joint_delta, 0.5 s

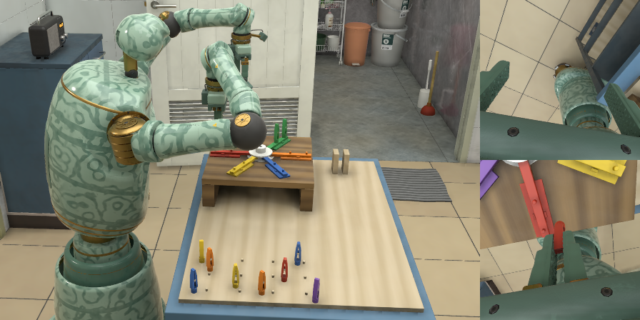R joints 116 31 -65 125 -119 142 61, 370 -114 201, 0 -1 -100, -27 -96 1, 9. L joints 145 50 -110 94 157 -123 84, 526 298 216, -1 0 -100, 0 -100 0, 110. Torso joints 184. Base. Camera 99 -1628 864, 19 87 -44, 98 -21 1

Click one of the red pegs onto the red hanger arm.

R462431493500476476586491 L500501500500500500500500 B500500500
